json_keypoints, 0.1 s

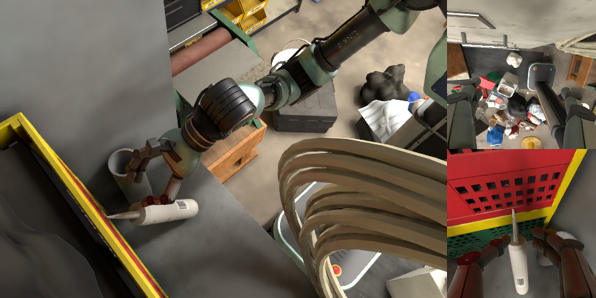R 624 -365 1079, 74 -16 -65, -20 -98 2, 34, tips 0 -26 146, 12 25 146, -12 25 147. L 319 318 1213, -1 1 -100, 1 -100 -1, 126, tips 0 75 145, 12 -74 147, -12 -74 147. Camera 684 -121 1675, -35 -31 -89, -74 67 6
{"right": {"points": [535.7, -345.5, 1157.9, 629.7, -338.4, 1078.9, 619.0, -391.2, 1079.8], "thumb": [0.0, -26.2, 145.7], "index": [11.5, 24.8, 146.5], "middle": [-11.5, 24.9, 146.7]}, "left": {"points": [319.6, 317.1, 1332.6, 319.4, 244.7, 1212.2, 318.5, 390.8, 1213.0], "thumb": [0.0, 75.1, 145.4], "index": [11.5, -74.1, 146.5], "middle": [-11.5, -74.1, 146.5]}}

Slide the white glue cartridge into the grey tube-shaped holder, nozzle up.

{"right": {"points": [540.8, -342.7, 1143.1, 630.7, -328.8, 1060.3, 622.7, -381.9, 1060.2], "thumb": [0.0, -25.9, 146.0], "index": [11.5, 24.7, 146.7], "middle": [-11.5, 24.7, 146.6]}, "left": {"points": [319.5, 317.1, 1332.6, 319.2, 244.8, 1212.2, 318.3, 390.9, 1213.0]}}
